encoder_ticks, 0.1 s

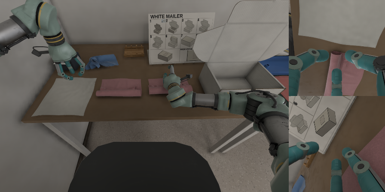R joints 66 32 -96 100 9 -81 -56, 677 -142 48, 97 0 -26, -26 0 -97, 34, tips 0 -40 144, 12 12 155, -15 8 155. L joints 93 47 -83 86 -132 124 35, 548 320 159, 0 0 -100, 76 65 1, 31, tips 0 24 146, 20 -12 147, -20 -12 147. Torso joints 307. Base. Head 0 50. Camera 103 1 537, 64 0 -77, 0 -100 0
2797,2416,951,3182,2155,1123,1411,34,0,-40,144,12,12,155,-15,8,155,3108,2586,1109,3021,541,3460,2449,31,0,24,146,20,-12,147,-20,-12,147,307,0,0,2048,2048,2617

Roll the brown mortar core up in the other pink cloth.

2804,2406,948,3150,2151,1150,1407,35,0,-40,144,12,12,155,-16,9,155,3108,2586,1109,3020,541,3460,2449,31,0,23,146,20,-12,147,-20,-12,147,307,0,0,2048,2049,2617
